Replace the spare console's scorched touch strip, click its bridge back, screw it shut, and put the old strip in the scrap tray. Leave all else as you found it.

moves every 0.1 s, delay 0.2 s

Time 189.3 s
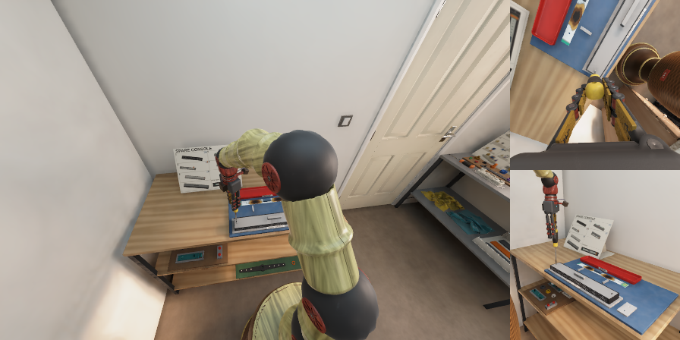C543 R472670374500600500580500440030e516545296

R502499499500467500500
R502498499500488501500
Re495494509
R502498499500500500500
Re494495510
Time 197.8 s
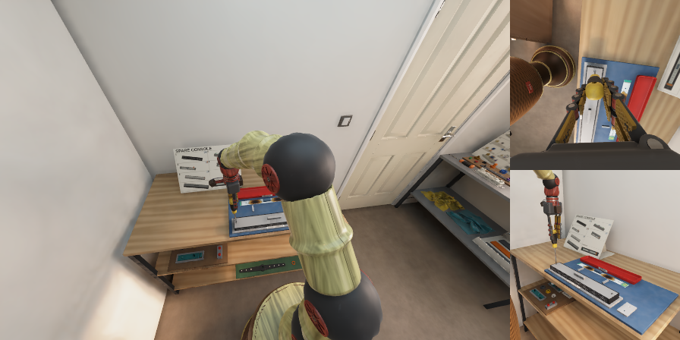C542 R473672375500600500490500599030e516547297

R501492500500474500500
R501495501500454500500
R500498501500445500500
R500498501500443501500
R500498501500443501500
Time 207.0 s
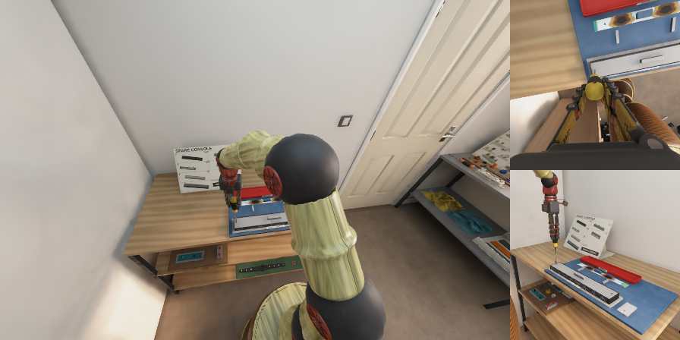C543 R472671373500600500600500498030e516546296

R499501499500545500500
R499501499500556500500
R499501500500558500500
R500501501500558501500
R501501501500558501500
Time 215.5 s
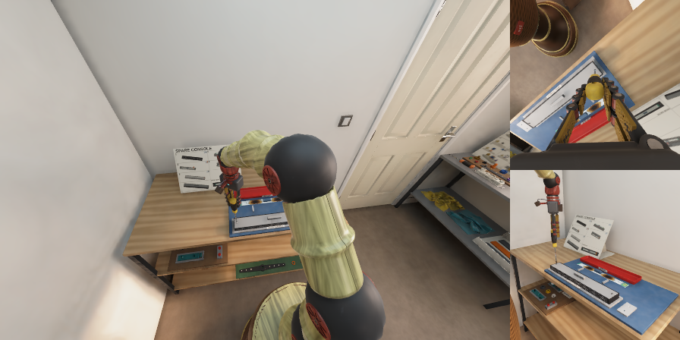C543 R473669376500600500412500547030e517546295

R538486505499475500500
R551493508499466500500
R558497508500460500500
R560497508500457499500
R561497507500457499500
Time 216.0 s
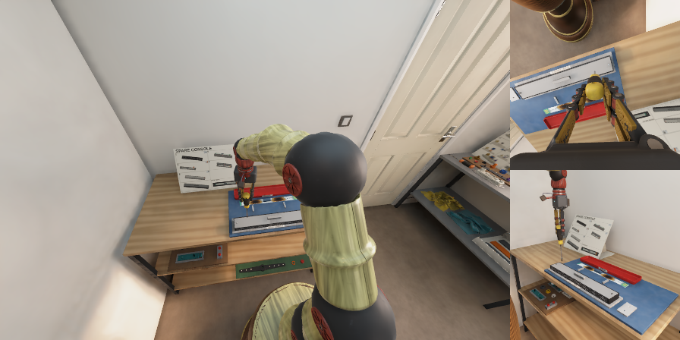C543 R494663379499600500400499497030e526544292

R561498506500457499500
R561498506500457499500
R561498506500456499500
R561498506501456499500
R561498506501457499500
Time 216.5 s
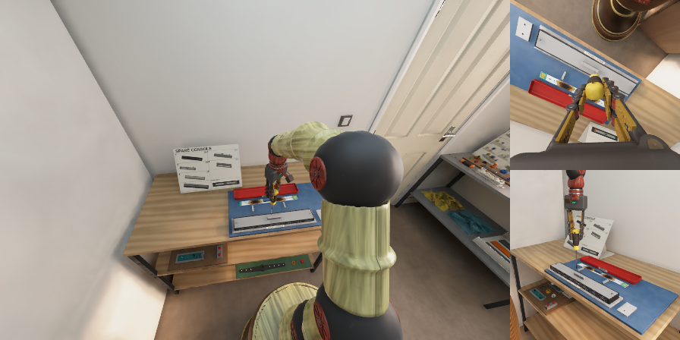C543 R527663383499600499434499425030e535543292

R561498505500457499500
R561498505500457498500
R561499505501457498500
R559498505501459499500
R549501503500466499500
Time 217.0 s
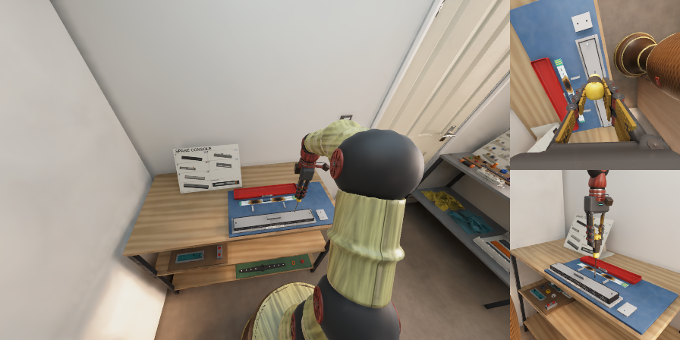C543 R559662386499600500509500400030e544544295

R536504503500474499500
R520508501500485499500
R507509500501494499500
R500507499501498499500
R499504499
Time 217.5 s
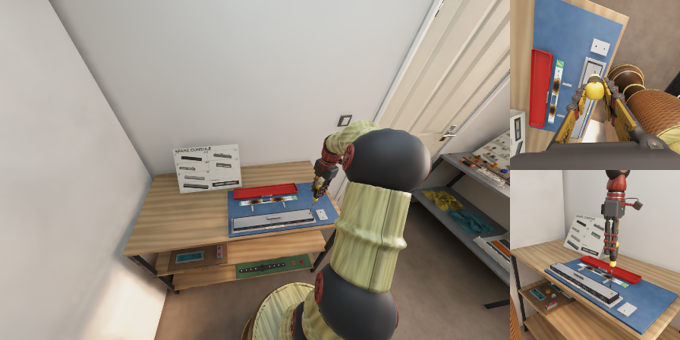C543 R576666388499600499548500412030e549547300

hold
hold
hold
hold
R499498498
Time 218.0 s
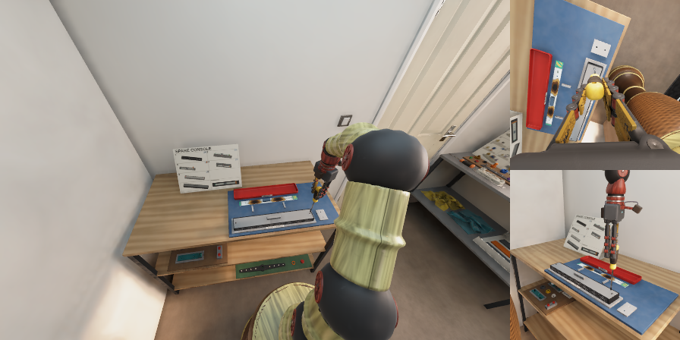C543 R576668388500600500548500412030e550547300

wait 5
R498498498
R497498498
hold
hold
hold
R501500499500507500500
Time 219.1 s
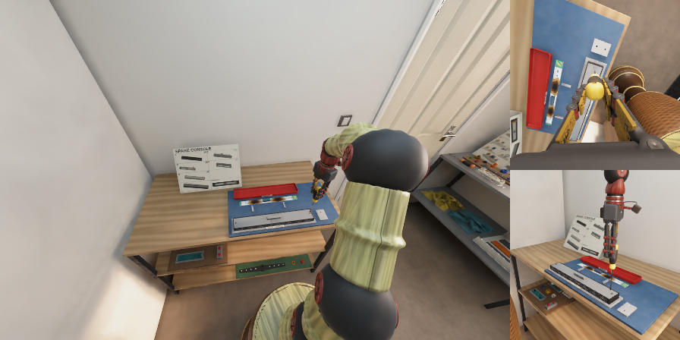C543 R575668388500600500548500412030e549547300

R501501500500515500500
R501503502500521500500
R501503502500524499500
R501502501500517499500
R500500499501508500500
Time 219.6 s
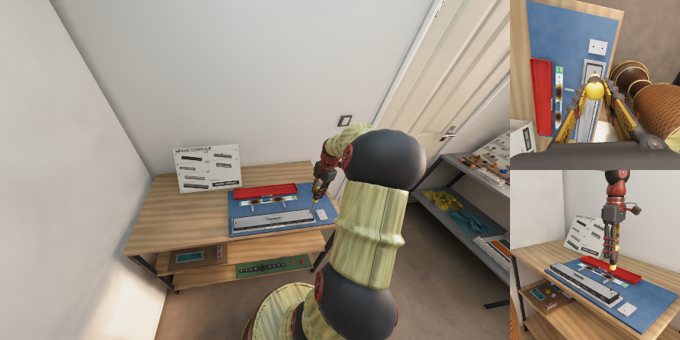C543 R576669389500600500525500403030e550548302

Re501496507
hold
hold
hold
R499498499
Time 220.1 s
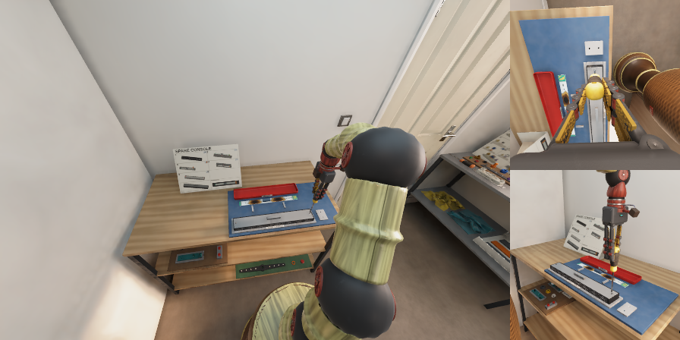C543 R576670389500600500514500401030e550547303

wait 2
R500498498
R500500498
R500503498
R499505498500504500500
R499503499499523500500
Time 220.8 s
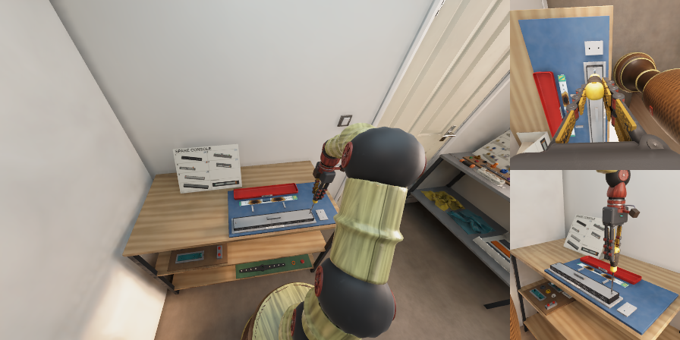C543 R577671389500600500514500401030e550548303

R498501500499544500500
R499501501499554500500
R500501501500555501500
R501501501500555501500
R501501500500556501500
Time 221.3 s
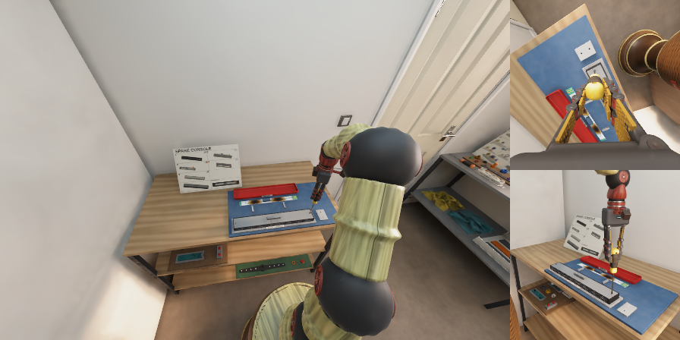C543 R577672390501600500451500413030e551548304

R501501500500556500500
R501501500500552500500
R500501499501533501500
R499501498501512501500
R499501498
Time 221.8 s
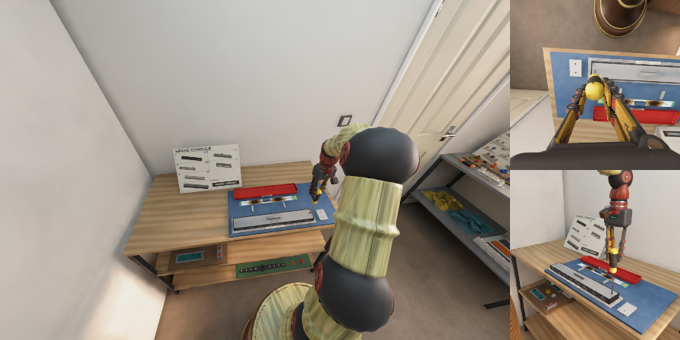C543 R578672392500600499400500491030e551549306

hold
R499501499501504501500
R500501499501522501500
R501501499501541500500
R502501498501550500500
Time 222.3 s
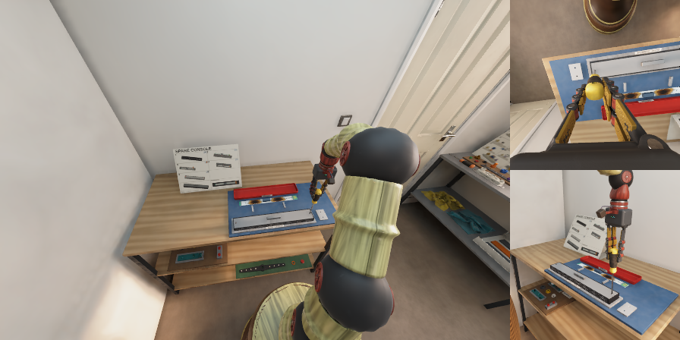C543 R578672392500600499400500502030e551549306

R502501498501552500500
R502501497501552500500
R501501497501552500500
R501501496501553499500
R500501496501553499500
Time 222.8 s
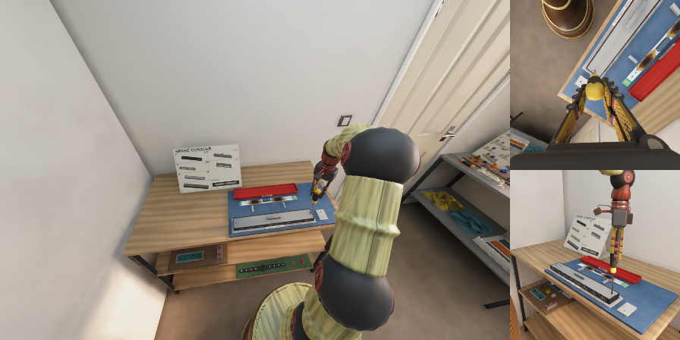C543 R579672391500600499442501581030e552549306

R500501496501552499500
R500501496501552499500
R500501496501553499500
R499501496501553499500
R499501496501552499500
